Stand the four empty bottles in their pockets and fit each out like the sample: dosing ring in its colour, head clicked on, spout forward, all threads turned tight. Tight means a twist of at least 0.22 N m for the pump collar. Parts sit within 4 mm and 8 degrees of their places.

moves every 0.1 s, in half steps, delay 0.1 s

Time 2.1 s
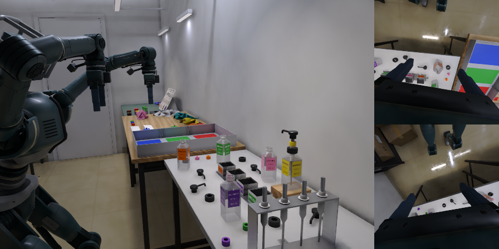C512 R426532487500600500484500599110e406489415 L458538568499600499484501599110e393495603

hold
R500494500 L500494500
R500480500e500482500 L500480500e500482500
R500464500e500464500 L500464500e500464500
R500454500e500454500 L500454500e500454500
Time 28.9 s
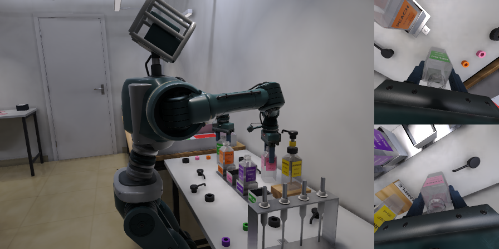C512 R589604543500600500496500600056e569525474 L545604598500600500430500572056e484524634

R500500500500500500490 L500500500500500500490
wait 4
R497478501
R491454500
R466436497500498500500
R436430493500494500500
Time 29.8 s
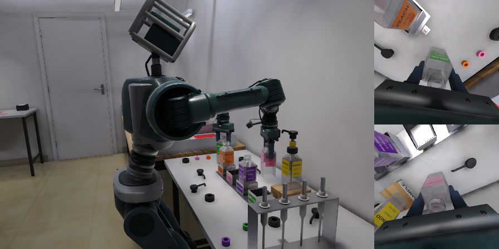C512 R588598543500600500496500600056e569522474 L545604598500600500430500572056e484524634

R410438493500486500500e495440475
R394454492500478500500e492448485
R388472491500474500500e491460491
R397484491499474502500e492472498
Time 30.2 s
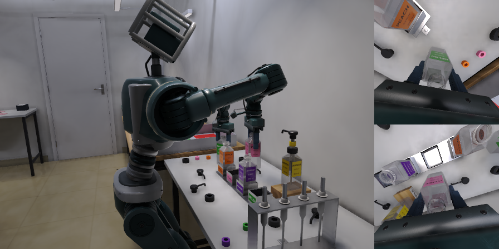C512 R568587541501600500484500599056e568510469 L545604598500600500430500572056e483524634

R419496493499482502500
R442506496499490502500
R472506497500496500500
R491502500
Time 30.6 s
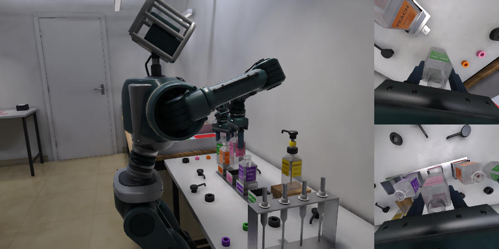C512 R553587539500600500473500596056e567506469 L544604598500600500430500572056e483524634

R497500501
hold
hold
hold
R499516497500498500500
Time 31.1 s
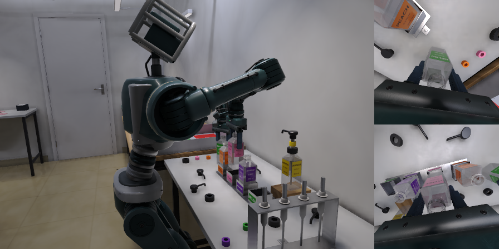C512 R552587539500600500472500596056e567506470 L545604598500600500430500572056e483524634

R497530496
R496536498
R500536500
R502544501
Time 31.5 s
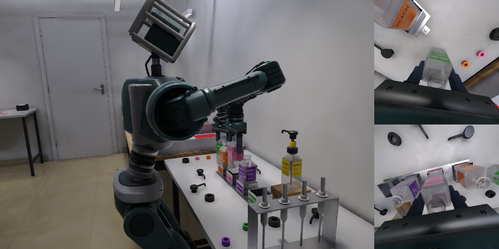C512 R552592539500600500471500596056e567509470 L545604598500600500430500572056e483524634

R500552500
R500548500
R500534500
R500518500
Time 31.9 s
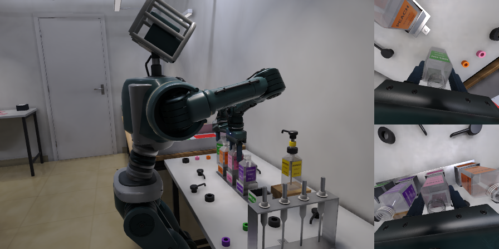C512 R552602539500600500471500596056e568514473 L545604598500600500430500572056e483524634

hold
hold
R500500500
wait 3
R500500500500500500515
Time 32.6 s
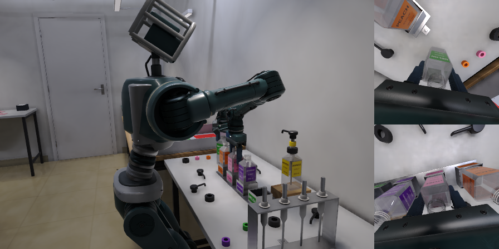C512 R552604539500600500471500596056e568515473 L545604598500600500430500572056e483524634

hold
hold
hold
R500492500 L504492500
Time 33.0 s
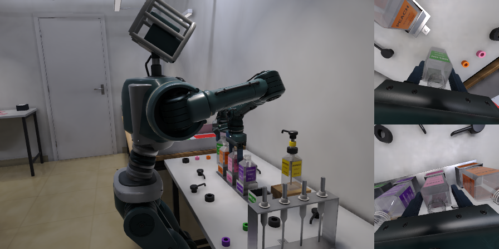C512 R552604539500600500471500596071e568515473 L545604598500600500430500572056e483524634

R500474500 L514474503
R500448500 L530450499
R498418499 L547426486
R506406483500500500462 L558412469
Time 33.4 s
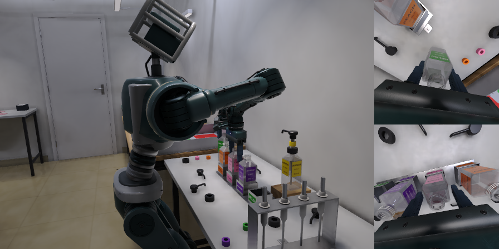C512 R552598539500600500472500596071e568513472 L548599599500600500430500572056e485523634

R520418447 L557406448
R534440414e504462402 L549410428e560452465
R541458395500502500500e501472386 L539418412e561450459
R542472389e497486380 L532426404
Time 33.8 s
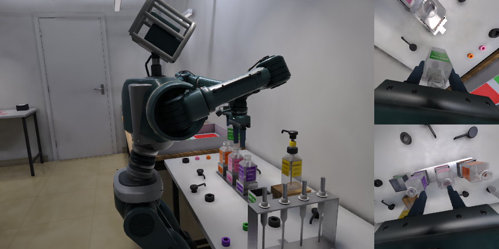C512 R555581529500600500472500596048e568503458 L559580589500600500430500572056e496514628

R543478387499502502500e489494378 L524434398500506500500
R544480385499502502500e479500380 L520438392498512499500
R544482385e471506383 L515446389498516499500
R544482385498502499500e465512386 L512452385500516500500
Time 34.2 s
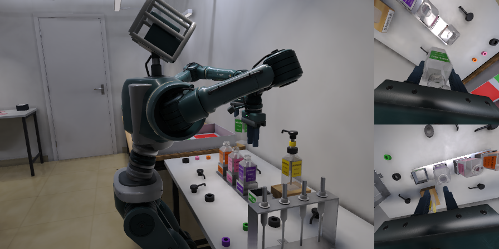C512 R565575506500600501473499596033e566501432 L565566567500600500434500575056e509505617

R544484385498504499500e458518392 L510458382500516500500
R544486384e451524400 L507464378500518500500
R544488384497502501500e448526407 L503474377498518499500
R544488385e445528417 L501484376498518499500
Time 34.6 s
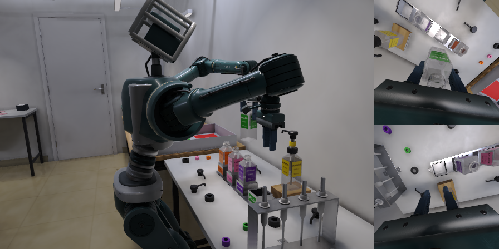C512 R574572481500600501475499597033e557505408 L567556542500600500443499582056e521499601

R543490387498502499500e444530428 L501494376498518499500
R546492385500504500500 L500506375500518500500
R546494385 L496520377500516500500
R543496387 L494540386500516500500
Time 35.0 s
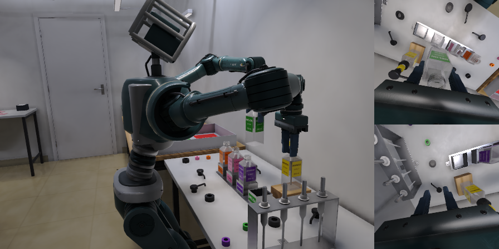C512 R583569457500600501476499597033e545512392 L567555516500600500455500589056e531497581

R543498392498502499500 L495562397498518499500
R538502405 L497582416498518499500
R528508429497502501500 L498598437498516499500
R518510455 L500596460498512499500
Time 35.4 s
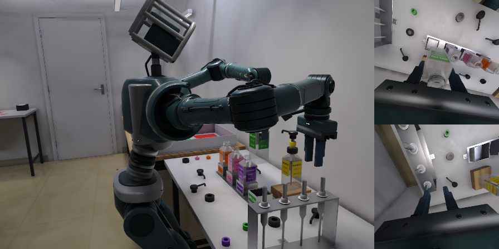C512 R592569435500600501477499597033e536519384 L566567494500600500466500594056e537504562

R510506480 L501578480498508499500
R504502493 L499556493e506522487
L498536499
L500520500
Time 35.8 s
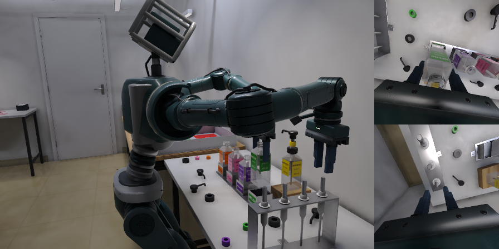C512 R595570429500600500478500598033e535521383 L566584488500600499472500596056e540513556

L500510500
hold
hold
hold
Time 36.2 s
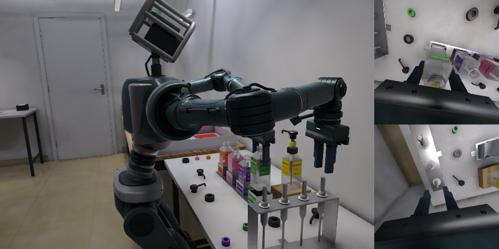C512 R595571429500600500478500598033e535520383 L566587488500600499472501596056e540514556

hold
R502516501 L503514504
R504536502 L504528506
R504552500 L504534506
R502554501 L502534501
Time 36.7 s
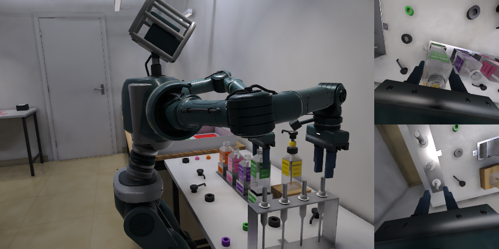C512 R595575429500600500478500598033e535521383 L566591489500600499472500596056e540516556

R500546500 L500542500
R500536500501500498468e498502499 L498552499
R500520500e498498499 L500546500
L500532500
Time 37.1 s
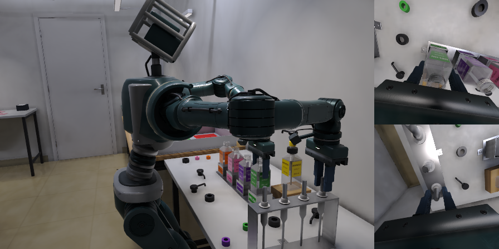C512 R595585429500600500478500598023e535523383 L566600489500600500472500596056e541521556

L500516500
hold
hold
hold
L500500500501500498515
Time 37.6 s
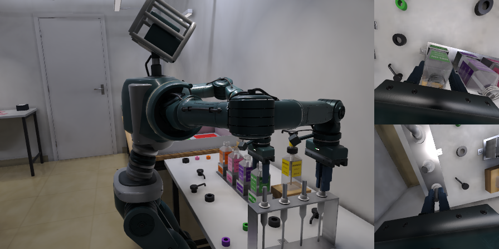C512 R595585429500600500478500598011e535522383 L566603489500600499472501596056e541523555

hold
hold
hold
R500488500 L500488500
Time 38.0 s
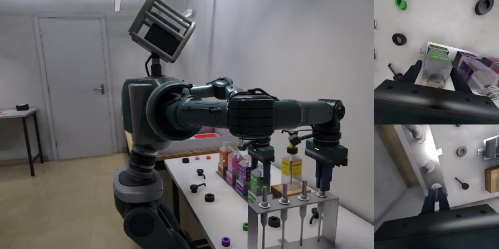C512 R595585429500600500478500598011e535522383 L566603489501600500472500596071e541523555

R500466500 L500466500
R500436500 L500436500
R500408500 L499408502
R500388500 L493406528499486502500
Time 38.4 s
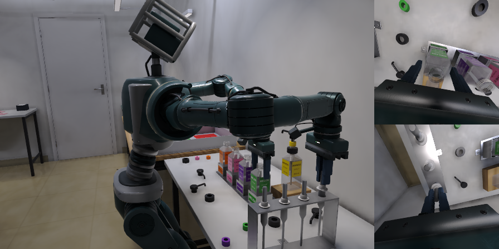C512 R595578429500600500478500598011e535521383 L566596489501600500472500596071e541519556

R499376502e506466510 L480424571499460502500
R498374504e510456516 L473448605500438500500e475440599
R496376507499500502500e513452520 L469462616500424500500e465444606
R491380522e518450527 L467468620499416502500e456450607
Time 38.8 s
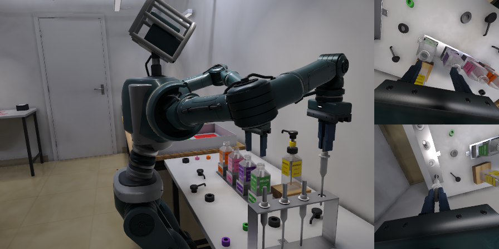C512 R595553429501600500478500598011e536515385 L563580501501600500449501586071e537507570

R482392549e520446532 L466472622499414502500e447458606
R472410575e522444538 L467474624499414502500e438462603
R466434595e522446542 L468478623499416502500e429468599
R460454607e522452545 L467480624500414500500
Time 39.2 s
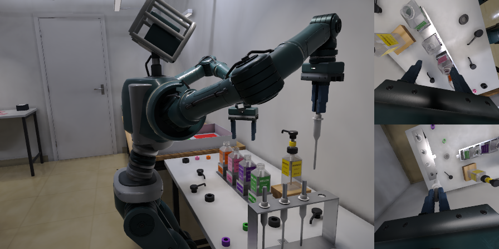C512 R592530438500600500478500598011e540504391 L556573527501600499409501541071e526497592

R458470615e524452550 L467480624502414501500
R457482617e524454555 L465480624501414503500
R458490620e523456561 L465480624499414502500
R457496622e524460568 L466482626500414500500
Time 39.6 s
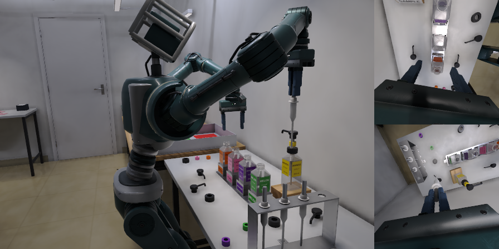C512 R583522462500600499478501598011e545493402 L549569552500600500402500480071e508493611

R456502621e524462572 L466484626500416500500
R456508619e522464578 L465484624502416501500
R457510617e519466583 L465484624501414503500e404552555
R457514617e516470589 L467486624500414500500e410574551
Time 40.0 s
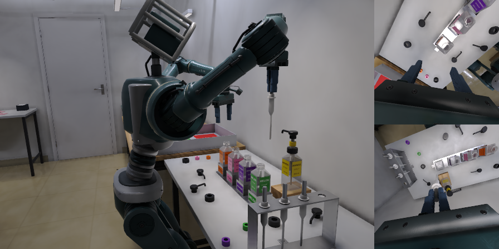C512 R573522488500600499478501598011e550484418 L542565578501600499432500427071e485496626

R458516620e515474597 L465490628500414500500e413572540
R458520620e510480601 L465492624502418501500
R459522618e505486603 L467494620501424503500
R459526618e500492607 L471500604501442503500
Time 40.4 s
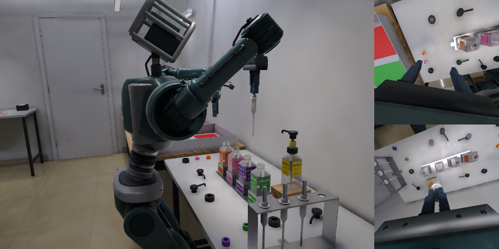C512 R564526513500600499479501598011e553478438 L535562603501600499487499401071e466510634

R459526618e495498609 L479508579502472501500
R457530617e490506611 L487508549502492501500
R458532615e485512611
R460534612e480520608
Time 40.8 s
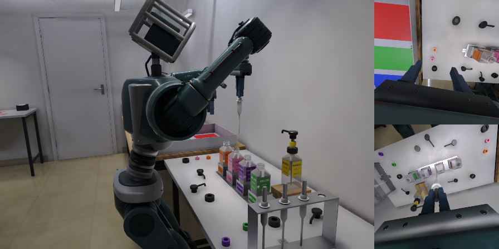C512 R554532537500600499479501598011e552478462 L530563620500600499513499401071e457518636

R462536608e474526606 L500502500
R468538591e476528589
R479532565
R490522538
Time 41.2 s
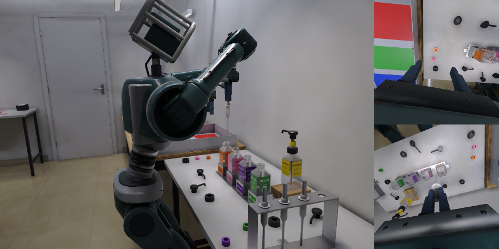C512 R546539559500600499478501598011e547483484 L530563621500600500513500401071e457518636

R499510515
hold
R502500501
hold
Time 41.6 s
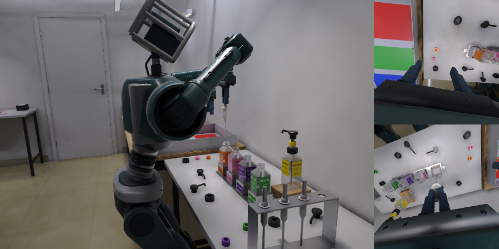C512 R544542564500600500478500598011e545485489 L530563621500600500513500401071e457518636

hold
hold
R503518499
R506538501
R506556501
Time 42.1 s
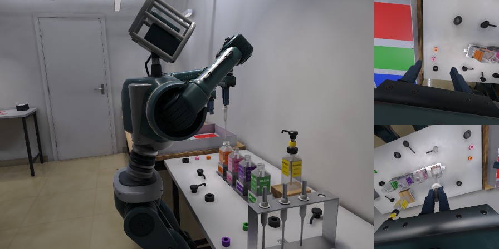C512 R545545564500600500478500598011e546486489 L530563621500600500513500401071e457518636

R502564501
R500574500
R500576500e511524510
R502570501e506520510
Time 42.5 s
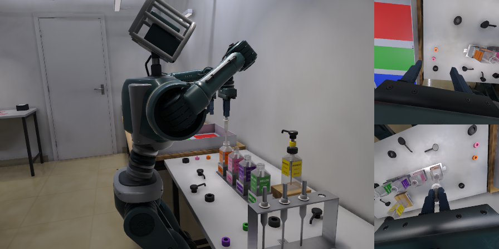C512 R545559564500600500478500598011e549491490 L530563621500600500513500401071e457518636

R500558500
R500548500
R500544500
R500550500
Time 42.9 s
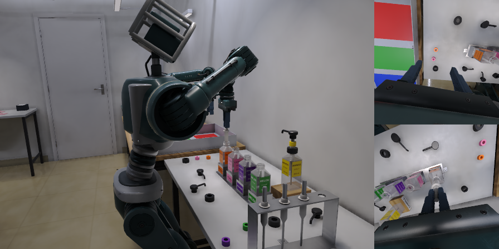C512 R545571564500600500478500598011e551495492 L530563621500600500513500401071e457518636

R500558500
R500550500
R500534500
R500516500
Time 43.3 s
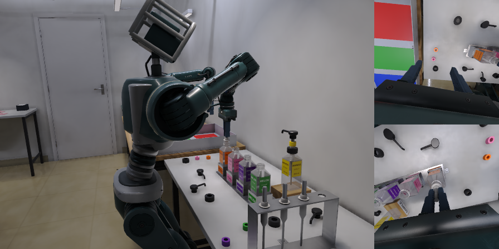C512 R545582564500600500478500598011e552500494 L530563621500600500513500401071e457518636

R500506500
hold
hold
R500500500500500500515
hold
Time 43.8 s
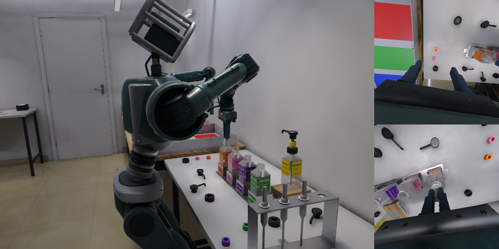C512 R545583564500600500478500598011e552501494 L530563621500600500513500401071e457518636

hold
hold
hold
hold
R500488500
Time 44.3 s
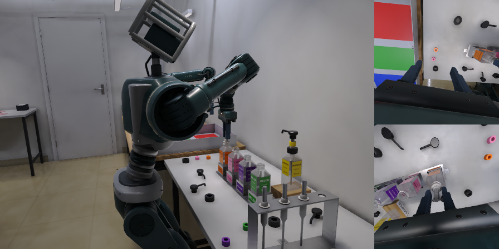C512 R545583564500600500478500598026e552501494 L530563621500600500513500401071e457518636

R500468500
R502440496
R504412488e492454476
R511404465e498444454
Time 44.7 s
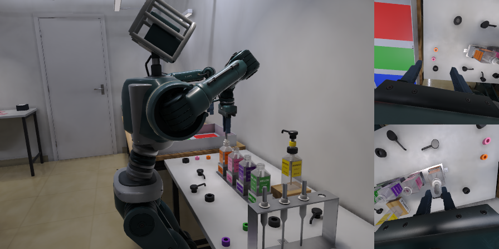C512 R546574564500600500478500598026e552498492 L530563621500600500513500401071e457518636

R520414432e511444425
R529432405e519452402
R534448392e520460392
R535460385
